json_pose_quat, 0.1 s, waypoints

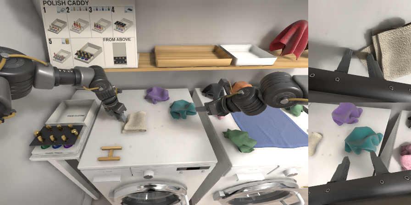R 567 -257 138, 63 35 -70, 48 -88 0, 51. L 622 154 18, 7 -17 -98, -55 -83 10, 36. Base. Head -3 41. Camera 134 -5 557, 75 -4 -66, -5 -100 0
{"right": {"position": [0.567, -0.257, 0.138], "rotation": [0.097, -0.892, -0.229, -0.378], "gripper": 0.051}, "left": {"position": [0.622, 0.154, 0.018], "rotation": [0.071, 0.954, -0.284, 0.058], "gripper": 0.036}, "base": [0.000, 0.000, 0.000], "head": [-0.052, 0.720]}

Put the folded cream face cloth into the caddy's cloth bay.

{"right": {"rotation": [0.099, -0.892, -0.234, -0.375]}, "left": {"rotation": [0.071, 0.956, -0.277, 0.060]}, "head": [-0.036, 0.709]}
